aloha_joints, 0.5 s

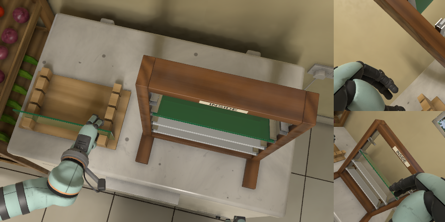R joints 131 74 -58 119 -118 132 -150, 311 -144 1353, 0 0 -100, 100 0 0, 81, tips 13 -10 103, 18 89 104, 3 90 105. L joints 82 67 -83 116 37 -64 108, 578 165 1053, 46 -7 -88, -87 13 -47, 20, tips 12 -23 105, 20 -56 105, 6 -56 105. Torso joints 284. Base. Camera 347 -17 2026, 29 0 -96, 8 -100 2
[1.439, 1.168, -1.451, 2.025, 0.644, -1.124, 1.888, 0.25, 0.012, -0.023, 0.105, 0.020, -0.056, 0.105, 0.006, -0.056, 0.105, 2.282, 1.296, -1.014, 2.083, -2.066, 2.309, -2.610, 1.00, 0.013, -0.010, 0.103, 0.018, 0.089, 0.104, 0.003, 0.090, 0.105, 0.284, 0.000, 0.000, 0.000]

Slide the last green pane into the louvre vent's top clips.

[1.521, 1.278, -1.635, 1.745, 0.962, -0.692, 1.395, 0.25, 0.012, -0.023, 0.105, 0.020, -0.057, 0.105, 0.006, -0.056, 0.105, 2.283, 1.296, -1.015, 2.082, -2.067, 2.310, -2.611, 1.00, 0.013, -0.010, 0.103, 0.018, 0.089, 0.104, 0.003, 0.090, 0.105, 0.284, 0.000, 0.000, 0.000]
